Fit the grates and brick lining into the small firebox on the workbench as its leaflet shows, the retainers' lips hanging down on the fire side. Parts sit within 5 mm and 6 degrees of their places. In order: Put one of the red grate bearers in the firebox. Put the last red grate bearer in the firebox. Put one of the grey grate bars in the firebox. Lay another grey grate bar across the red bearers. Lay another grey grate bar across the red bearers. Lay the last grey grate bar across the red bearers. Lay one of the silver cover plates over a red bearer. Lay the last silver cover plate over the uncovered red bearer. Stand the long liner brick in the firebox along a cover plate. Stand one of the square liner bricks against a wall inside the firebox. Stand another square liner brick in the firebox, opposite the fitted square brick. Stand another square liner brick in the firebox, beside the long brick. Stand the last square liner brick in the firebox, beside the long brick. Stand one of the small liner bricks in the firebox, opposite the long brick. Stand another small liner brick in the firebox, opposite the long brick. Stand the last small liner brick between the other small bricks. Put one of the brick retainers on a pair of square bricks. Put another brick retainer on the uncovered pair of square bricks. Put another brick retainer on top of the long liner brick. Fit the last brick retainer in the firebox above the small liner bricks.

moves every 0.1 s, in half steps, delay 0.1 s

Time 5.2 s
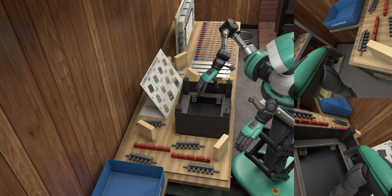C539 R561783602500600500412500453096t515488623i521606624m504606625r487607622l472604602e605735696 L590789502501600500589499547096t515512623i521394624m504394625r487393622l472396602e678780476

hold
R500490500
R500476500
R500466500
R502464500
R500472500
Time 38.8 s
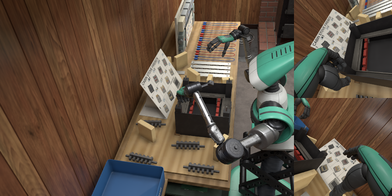C539 R583762669446582480423442472096t515488623i521606624m504606625r487607622l472604602e647816676 L526769560504600508528507404024t515473625i521434626m504434626r487433622l472432610e562763467

L483552436497548497500e507526486
L486572448497540497500e510526483
L491590465498530499500
L497596482498518499500
L498592494498508499500
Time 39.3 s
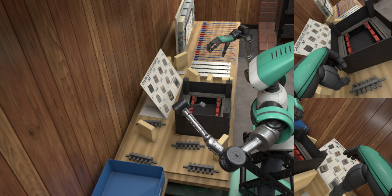C539 R583762669446582480423442472096t515488623i521606624m504606625r487607622l472604602e647816676 L523784545509600505490506401023t515472625i521435626m504434625r487434622l472432610e564770462

L500576500
L500560500500500500500
L499538498
L500516500
hold
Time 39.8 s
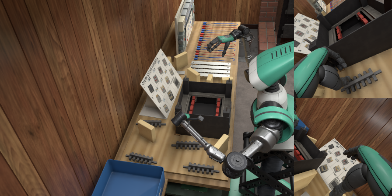C539 R583762669446582480423442472096t515488623i521606624m504606625r487607622l472604602e647816676 L522802544510599504486505401023t515472625i521435626m504434625r487434622l472432610e566777460

hold
L499532498
L499568498
L497592497e510520491
L497594497501502502500e509520494
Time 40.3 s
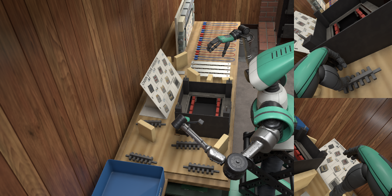C539 R583762669446582480423442472096t515488623i521606624m504606625r487607622l472604602e647816676 L523810544510599504486505401023t515472625i521435626m504434625r487434622l472432610e567779459

L499580498e505516497
L502560499
L500538500
L500522500
L500510500
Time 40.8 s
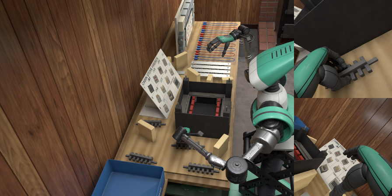C539 R583762669446582480423442472096t515488623i521606624m504606625r487607622l472604602e647816676 L522828543509600504485505401023t515472625i521435626m504434625r487434622l472432610e568783458

hold
hold
hold
Lt500494500i500506500m500504501r500506500l500506500
hold
Lt500494499i500507499m500505500r500506500l500507500
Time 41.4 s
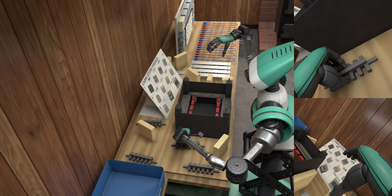C539 R583762669446582480423442472096t515488623i521606624m504606625r487607622l472604602e647816676 L522829544509600504485505401018t515469625i521437626m504436625r487437622l472436610e568783458

Lt500494500i500507500m500506500r500506500l501507500
Li500502500m500505500r500506500l501506500
Lt499500500m500505500r500501499l500506499
Lt501488496i500508497m500502499r501504498l500502499
Lt502476489i499515494m500505497r501505498
